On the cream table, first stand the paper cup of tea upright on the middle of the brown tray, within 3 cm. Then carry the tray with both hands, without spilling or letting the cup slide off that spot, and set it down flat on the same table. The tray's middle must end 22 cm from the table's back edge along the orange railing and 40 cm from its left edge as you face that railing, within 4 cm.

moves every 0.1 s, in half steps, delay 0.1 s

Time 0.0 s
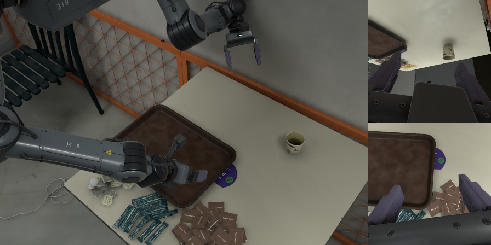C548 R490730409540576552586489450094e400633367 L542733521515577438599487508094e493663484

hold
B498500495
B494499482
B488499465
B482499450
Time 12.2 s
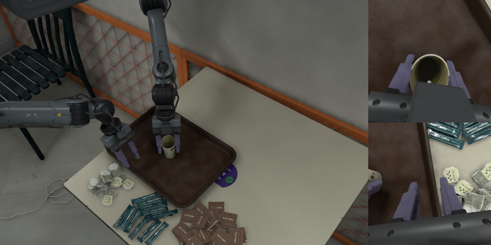C548 R440762441532590470432500426036e348674423 L470772459500592460400500499052e462683562

hold
hold
hold
hold
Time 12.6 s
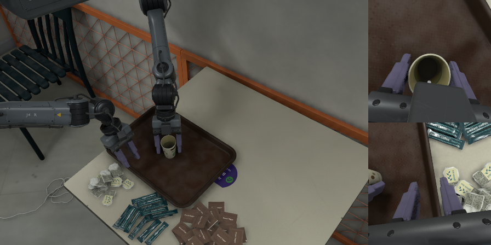C548 R440762441532590470432500426036e348674423 L470772459500592460400500499071e462683562

L500498500
hold
hold
hold
L501488506
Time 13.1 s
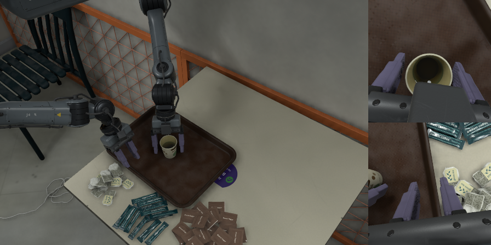C548 R440762441532590470432500426036e348674423 L470772459500592460400500499082e462683562

L500470512
L500448522
L501432531
L503440531500498500500
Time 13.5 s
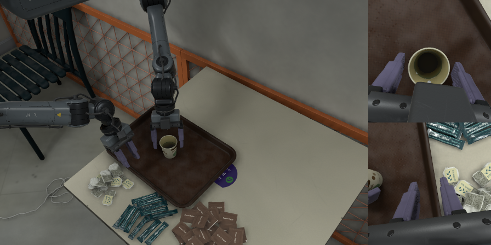C548 R440762441532590470432500426036e348674423 L470767461500592460400500499082e462681567

L507456528500492500460
L514478527500484500460
L520498528498478500460
L523508532498472500500
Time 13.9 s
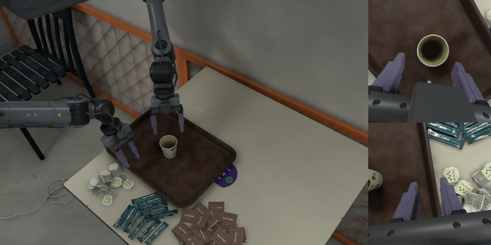C548 R440762441532590470432500426036e348674423 L472755468503592460400500493082e460676575

L528508537498466500466
L530508540498464498500
L530508540498464498500
L530508540498464500500
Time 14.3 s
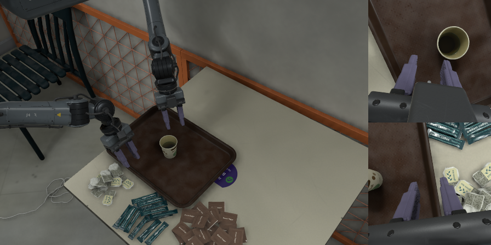C548 R440762441532590470432500426036e348674423 L478757476513591461405500469042e456673580

L530508540498464500500
L530508540498464498500
L529508542498464498500
L526508537498468498500
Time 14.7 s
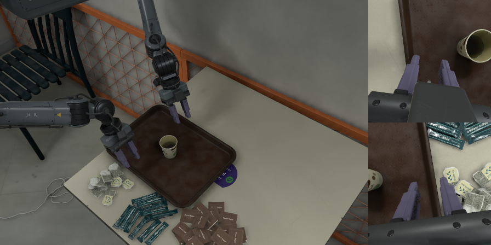C548 R440762441532590470432500426036e348674423 L484759485524590465418500443036e449670583

L523506532500474500500
L517504521500480500500
L508502512500488498500
L503502507
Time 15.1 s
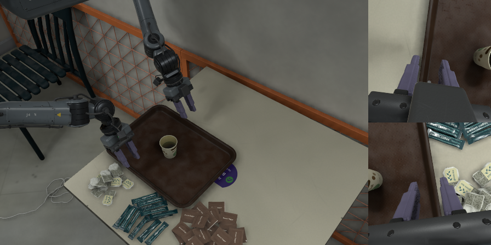C548 R440762441532590470432500426036e348674423 L489760492531590470431500428036e444669583

hold
L502500500500500500500
hold
R500502500 L500502498
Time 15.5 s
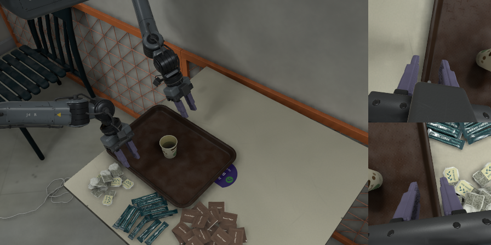C548 R440762441532590470432500426036e348674423 L490760493533590471433500426036e444669583

R503508496 L503508496
R508516491 L505516495
R515530484 L512532488
R520542479 L517546485
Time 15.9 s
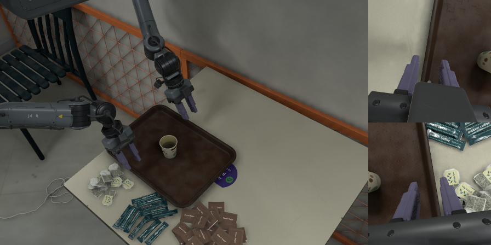C548 R440764440532590470432500426036e349674423 L490762492532590471432500426036e444670582

R523544476 L519550483
R520542477 L517548485
R515532484 L512536488
R510518492 L507522493
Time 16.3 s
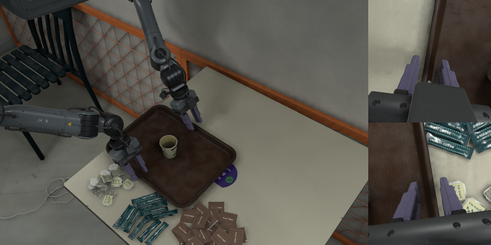C548 R445775435532590470432500426036e355676426 L495774488533590471433500426036e447675575

R503508496 L503510496
hold
hold
R500500500500500500464 L500500502500500500464
hold
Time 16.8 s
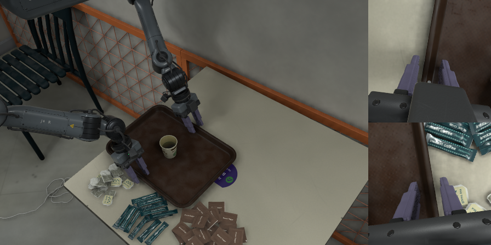C548 R446776434532590470432500426036e357676427 L495776488532590471433500426036e448677573

L500500500
hold
hold
hold
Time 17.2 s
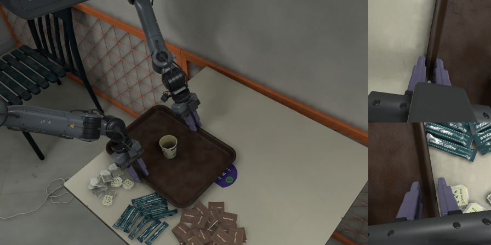C548 R446776434532590470432500426022e357676427 L495776488532590471433500426017e448677573

L500500500500500500500
hold
hold
hold
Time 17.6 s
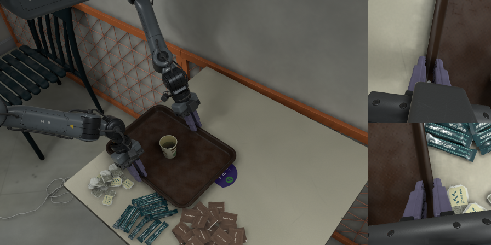C548 R446776434532590470432500427016e357676427 L495776488532590470433499426016e448677573

R500490500 L500492500
R500478500 L500480500
R502464500 L500464498
R502456500 L502454498
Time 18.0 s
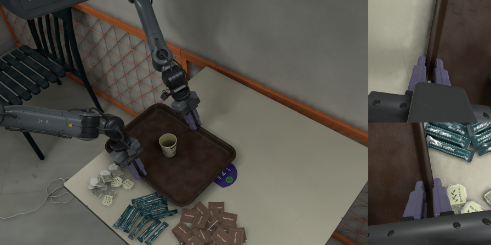C548 R446774434532590471432500427016e356676426 L495774488532590470433499426016e447676574

R502460500 L500460498
R502474500 L500474500
R500486500 L500488498
hold
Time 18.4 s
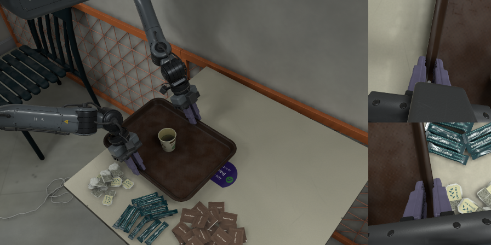C548 R446766434532590471432500427016e353675424 L495766488532590470433499426016e447674577

R502498500
hold
hold
L500498500
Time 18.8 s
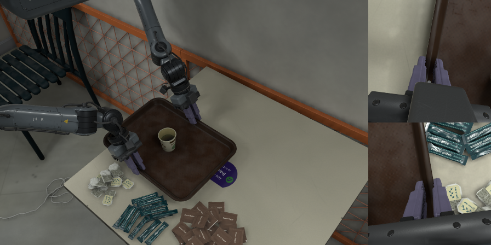C548 R446766434532590471432500427016e353675423 L495766488532590470433499426016e447674577

B503505507
B508517522
B513531539
B516542552
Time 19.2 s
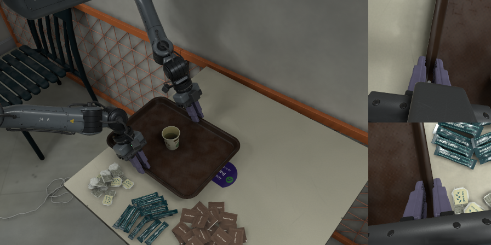C548 R453766436534590472436500424016e359675422 L500766492533590472436499423016e448674579

B518546557
B517542552
B513532540
B506518524
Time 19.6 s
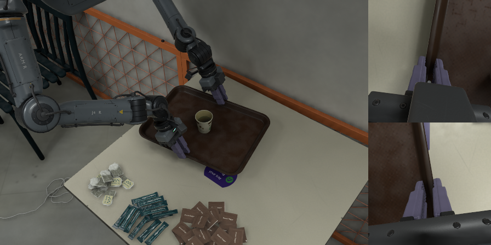C548 R484766449538590477448501415016e394675420 L522765511537590477448499414016e456674589

hold
hold
hold
hold
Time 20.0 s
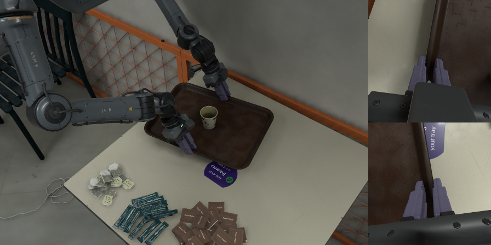C548 R490766453538590479451500413016e402675421 L525766516538590478452499412016e457674593

R506498503
hold
hold
hold
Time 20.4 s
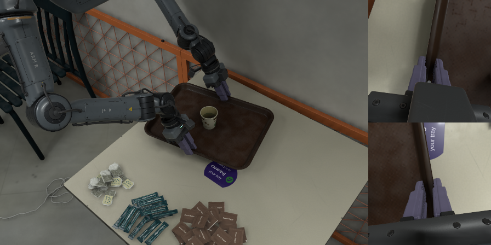C548 R490766453538590479451500413016e402675421 L525766516538590478452499412016e457674592

hold
R506500499500502500500 L509500497500502500500
R513500498 L517500495
R523500496500504500500 L532500489500504500500
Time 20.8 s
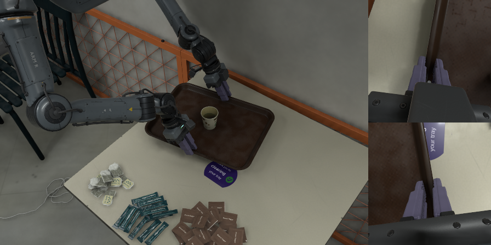C548 R491766453538590479450501413016e402675421 L527766516537590478451499413016e458674592

R534502494498506500500 L547502484502506498500
R546502492498508502500 L567502479502510498500
R557500490498510502500 L579500475500512498500
R565500489498512502500 L588500471500512498500
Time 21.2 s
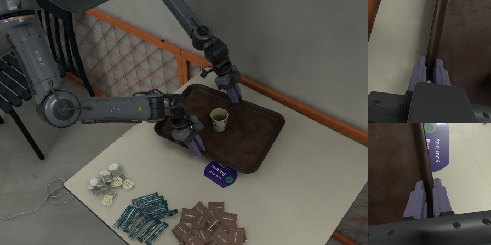C548 R499767451537590477446501416016e407676424 L538767512536590475446498416016e465677589

R567500487500512502500 L593502470502512498500
R565502489500512500500 L591502469502512498500
R563504491498512500500 L586504470500512498500
R554508491498510502500 L573510476500510498500
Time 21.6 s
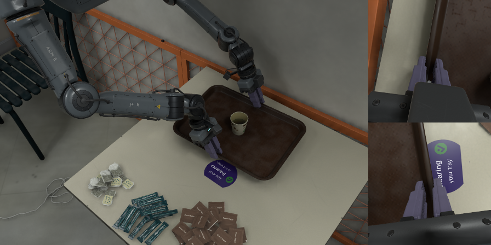C548 R512768449535590474439502421016e419676432 L556767506534590473439499421016e479683581

R544514493498508502500 L558514480500506498500
R529520495 L539522485502504498500
R517526497500502502500 L524526492502504498500
R508524499 L511524496
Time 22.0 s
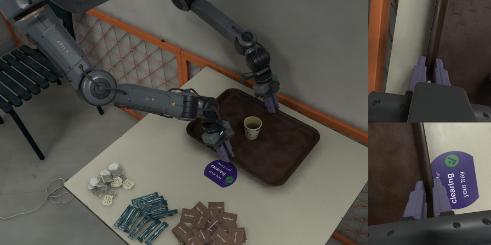C548 R522771447533590472434501425016e430674441 L570771502532590470434498425016e491685572

R504520501498500500500 L504520499
R500514500 L500514500
R500508502 L498508502
hold
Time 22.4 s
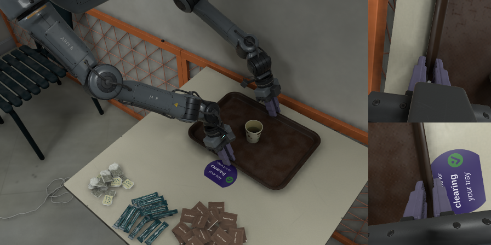C548 R523776447534590472433502426016e434673446 L571776501532590470434498425016e494685570

L498502500
hold
hold
R500502500500500502528 L498502500502500498528
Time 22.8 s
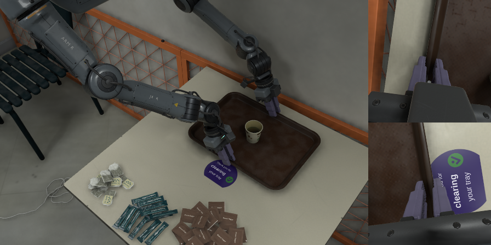C548 R523776447534590472433501426016e434673446 L571776501532590470434498425016e494685570

hold
hold
hold
L500502500
